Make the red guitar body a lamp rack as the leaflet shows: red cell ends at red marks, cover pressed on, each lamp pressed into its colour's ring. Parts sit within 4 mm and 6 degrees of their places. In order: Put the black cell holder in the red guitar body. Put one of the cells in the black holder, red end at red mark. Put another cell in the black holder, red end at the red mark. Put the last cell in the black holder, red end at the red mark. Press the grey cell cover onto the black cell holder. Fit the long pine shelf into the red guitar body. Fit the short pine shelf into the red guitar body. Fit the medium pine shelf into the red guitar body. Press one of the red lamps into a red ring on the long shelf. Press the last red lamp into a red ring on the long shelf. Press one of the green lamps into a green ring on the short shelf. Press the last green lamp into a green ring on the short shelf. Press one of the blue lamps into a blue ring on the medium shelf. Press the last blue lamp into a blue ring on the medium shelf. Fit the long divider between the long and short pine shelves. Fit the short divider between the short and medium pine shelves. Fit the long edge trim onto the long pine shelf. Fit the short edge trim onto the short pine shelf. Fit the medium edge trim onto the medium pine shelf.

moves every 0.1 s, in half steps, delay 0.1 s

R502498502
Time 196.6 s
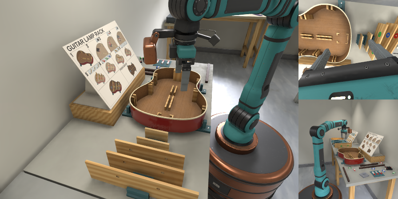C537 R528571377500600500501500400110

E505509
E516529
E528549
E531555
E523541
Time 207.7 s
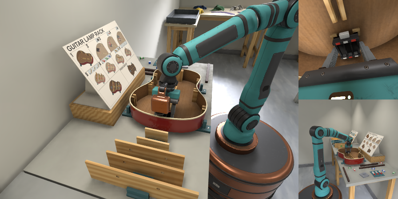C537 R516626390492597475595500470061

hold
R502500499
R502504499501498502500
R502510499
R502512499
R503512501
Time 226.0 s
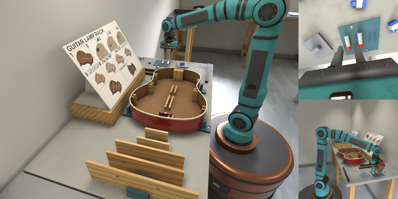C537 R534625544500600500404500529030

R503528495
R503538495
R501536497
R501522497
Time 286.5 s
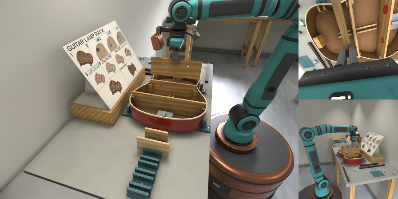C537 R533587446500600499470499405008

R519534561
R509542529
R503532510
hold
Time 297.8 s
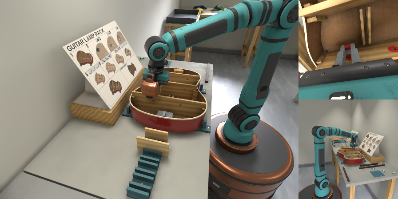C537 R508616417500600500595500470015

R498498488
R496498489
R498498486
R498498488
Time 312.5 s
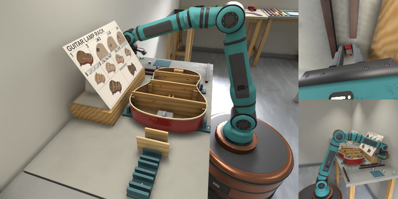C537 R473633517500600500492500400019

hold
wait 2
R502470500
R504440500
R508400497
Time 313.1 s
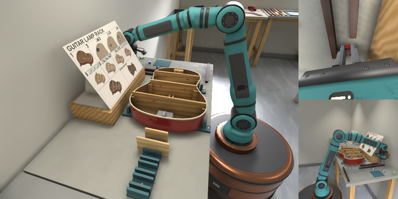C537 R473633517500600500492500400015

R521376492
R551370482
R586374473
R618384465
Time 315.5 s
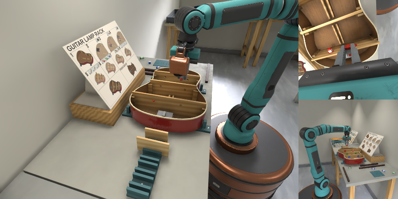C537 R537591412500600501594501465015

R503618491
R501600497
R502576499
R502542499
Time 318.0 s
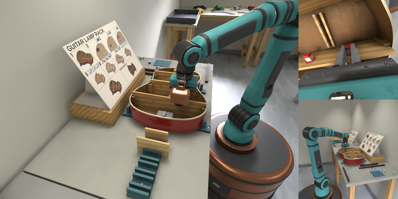C537 R536616404501600501595500470015

R500498500498500501500
hold
hold
R502498499
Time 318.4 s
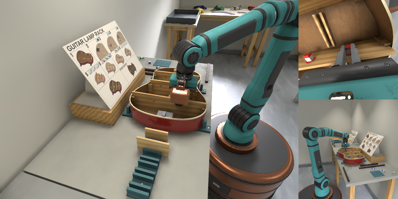C537 R536616404500600501595500470015

hold
R502498499500500500510
hold
R502498499498500501500
R503482501
R503458503
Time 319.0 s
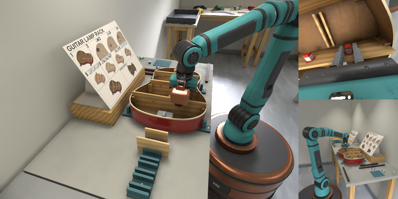C537 R536616403500600501595500470025

R508430520500510500500
R518412545500526500509
R535422583500548500500
R550446618500566500500
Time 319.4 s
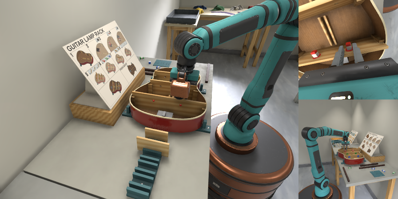C537 R537607406500600500594500465027

R559476645500580500500
R562492656500586500500
R563498658501588502500
R565500655503588500500
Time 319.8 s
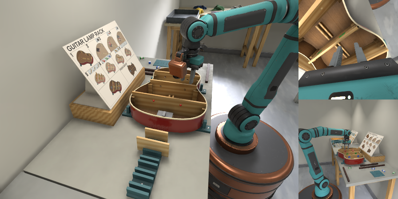C537 R546600428500600499572499430034

R563500649503586500500
R560500645503582499500
R556502641503578499500
R556504638504576499500
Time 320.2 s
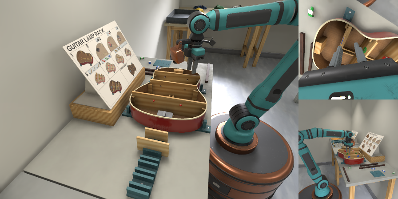C537 R556600453500600498529499404034

R555512634504574501500
R553534628504572500500
R549562618504566500500
R538590594504552499500
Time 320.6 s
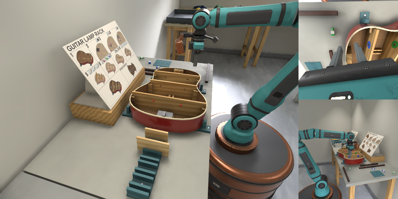C537 R565602475499600499486499401034

R527610566504534499500
R516606535502518499500
R508592516
R504558505
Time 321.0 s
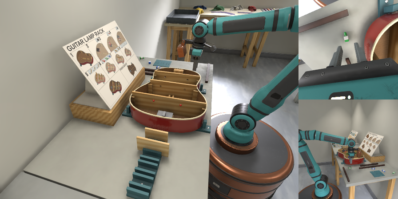C537 R570618488499600500462499408034

R503530501
hold
hold
hold
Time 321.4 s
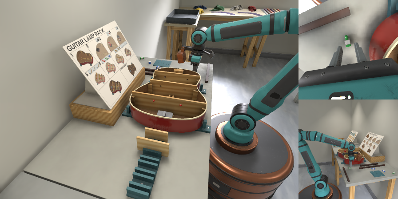C537 R570626488500600500461500408034

R503514501
R503530501500498500500
R503542501
R502538499
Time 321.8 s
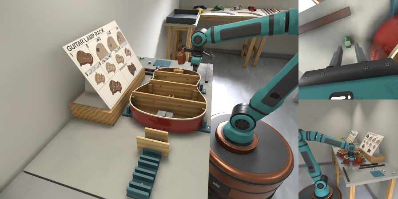C537 R570629489499600500461500408034

R502524499
hold
hold
R502500499500500500474
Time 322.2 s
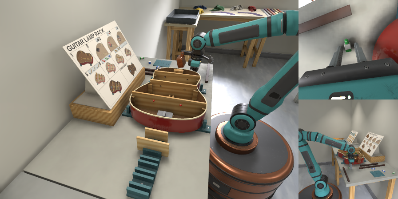C537 R570633489500600500462500408034

hold
hold
hold
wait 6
R500472500
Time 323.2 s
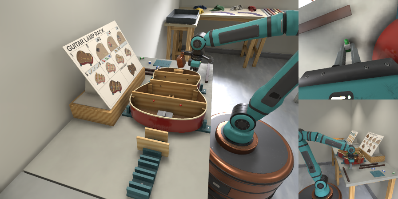C537 R570633488500600500462500408015

R500440500
R500398500
R496374495500506500500
R473366477500524500500
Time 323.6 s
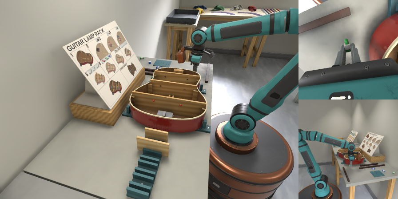C537 R570623488499600500462500408015

R445376456500546500500
R415402434499570498500
R394428419499584498500
R384446410497594499500
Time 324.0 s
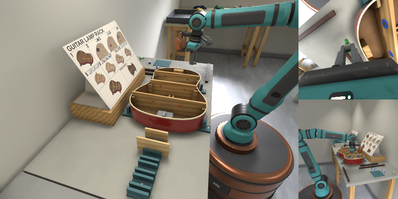C537 R561603481500600501438501422015

R379452405499598501500
R377452404499602502500
R373452400499604502500
R374458402499602502500
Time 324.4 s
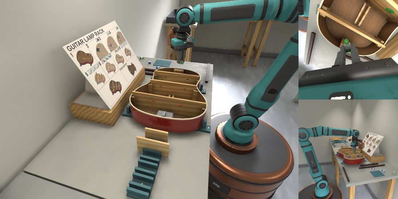C537 R540595466500600501405501467015

R382472405498596501500
R400504419498582500500
R430550442498558500500
R461592468498534500500
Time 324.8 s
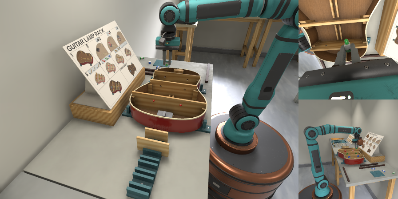C537 R521592451501600501402501520015

R484614485
R497612497
R502592499
R502564499
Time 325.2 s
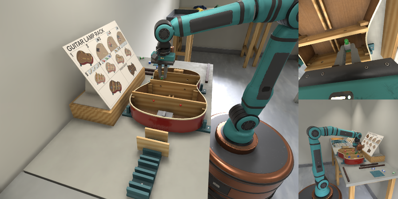C537 R518612448501600500405501530015

R502534499
hold
hold
hold
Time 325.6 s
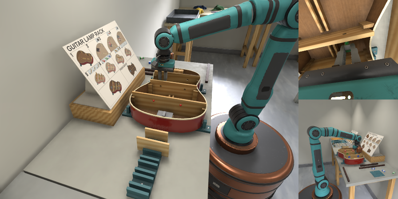C537 R518616448501600500405500530015

hold
R501498496
R500498492
R498496488501500502500
R498496486
R498496486
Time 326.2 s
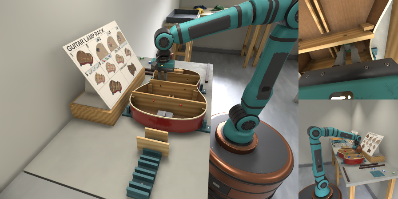C537 R517616447500600500405500530015

R497498484
R496498487
R498498486
R498498486
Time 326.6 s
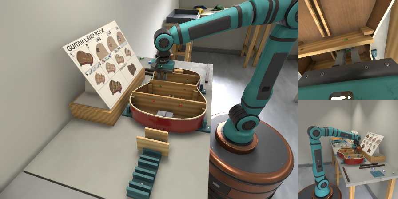C537 R517616444500600500405500530015

R498498486
R498498488
R502498499
hold
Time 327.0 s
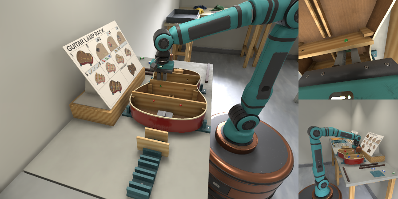C537 R516616444500600501405500530015

hold
hold
hold
hold
R502498499500500500500
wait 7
R502498499500500500510
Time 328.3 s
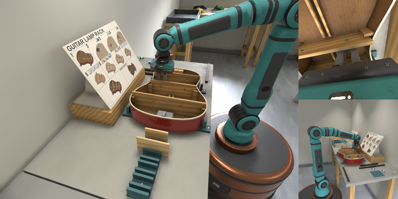C537 R516616444500600501404500530015

hold
hold
R503480501500502500500
R501454502
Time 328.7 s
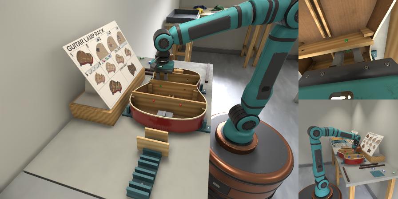C537 R516616444500600501404500530025

R496428522500508500500
R488416548500514500509
R479434591498526501500
R470464625498534501500
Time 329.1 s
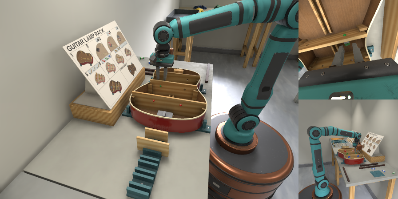C537 R516607447500600501406500533029

R464494649498542501500
R461510661498546501500
R460516664498546501500
R461516665501546502500
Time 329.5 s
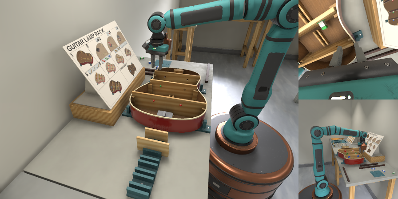C537 R510603469500600499415500553034

R462516666501546502500
R460516665501548502500
R460516664501548501500
R460516664501548501500
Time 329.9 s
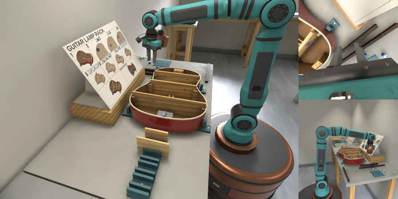C537 R503606496499600498432501573034

R460516665500546503500
R459516664501546503500
R460516665501546503500
R459516663501546503500
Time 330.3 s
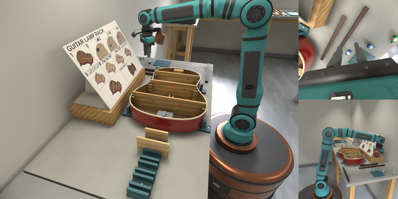C537 R496608524497600498454501589034

R460516664501546503500
R460518662501546503500
R463534647501544502500
R465558628502538502500
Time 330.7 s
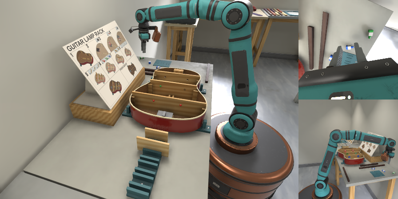C537 R489611552496600498480501598034

R476574587502526500500
R484576551502514500500
R493556518
hold
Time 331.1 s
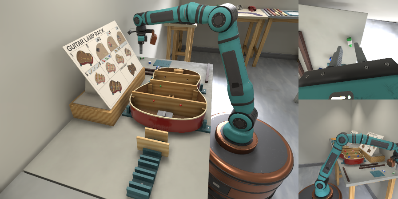C537 R484622569495600499497501600034

hold
R502500498
hold
hold
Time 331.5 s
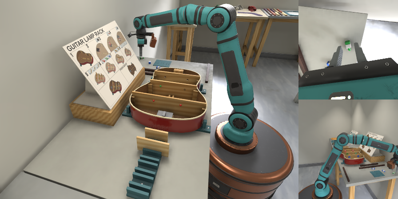C537 R484626570495600500498500600034

hold
hold
R502494496
hold
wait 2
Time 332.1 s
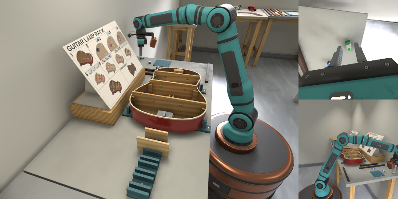C537 R484626570495600500498500600034

R500514498
R498530496
R498540496
R498536498
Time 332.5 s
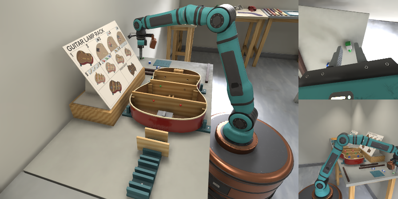C537 R483629570495600500498500600034

R500520498
R502508498
hold
R502496498500500502474
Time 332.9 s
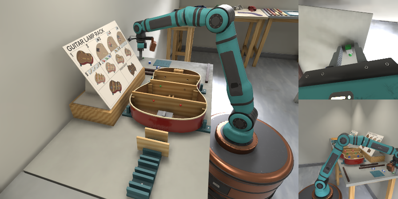C537 R483633569495600500498500600034

hold
hold
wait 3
R504474498500498500500
R508452492500492500500
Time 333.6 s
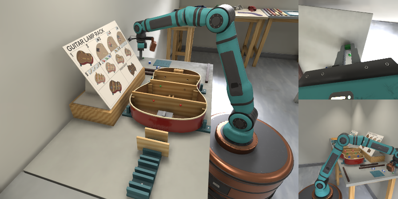C537 R483633569494600500498500600015

R517442472500474500500
R528452447500452500500
R540462419500426500500
R549464398500406500500
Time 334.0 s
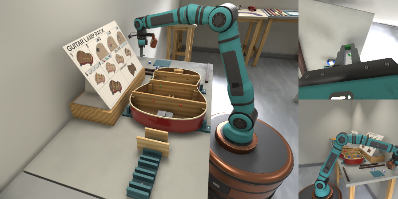C537 R485626566494600499486500599015

R557462387500394500500
R558462383500392500500
R559462383500392500500
R558462383500390500500
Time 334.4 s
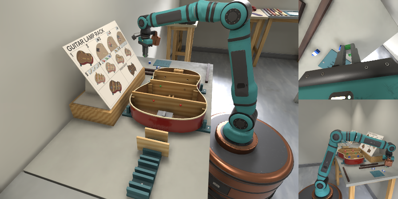C537 R494620549496600496434500575015

R559462383500390500500
R558462382499390498500
R559462385499390498500
R559462385500390498500
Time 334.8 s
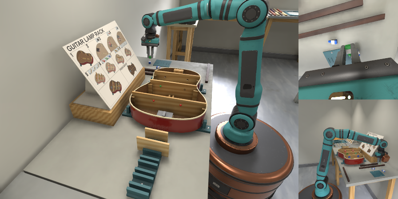C537 R503615529499600495402500521015

R559460385500390500500
R560462384498390500500
R558462383498390499500
R558462386498392499500
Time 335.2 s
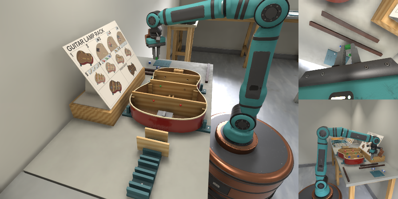C537 R513608510503600496409501458015

R557462386500392500500
R558462387499392501500
R558462385498390501500
R559462385497390499500
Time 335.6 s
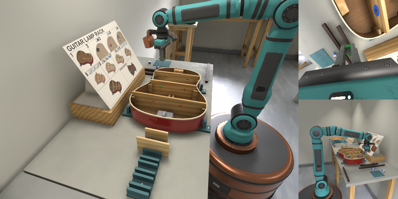C537 R522603491505600499453501412015

R556462386497390499500
R556462387498390498500
R556464386498392500500
R557462386498392500500
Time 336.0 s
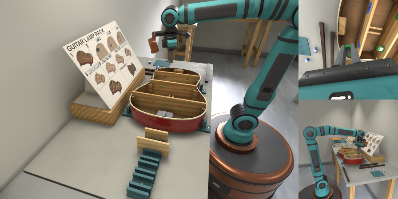C537 R532597472506600502516501401015

R555462385498392499500
R553466388498392499500
R550480395498398499500
R546502407499410499500
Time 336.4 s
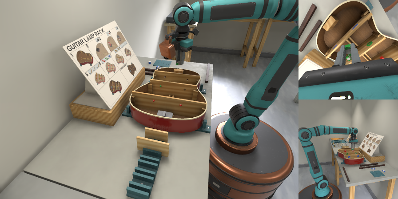C537 R541591453504600505571501430015

R534544431497434500500
R520584457498460501500
R509610479498482501500
R504614492
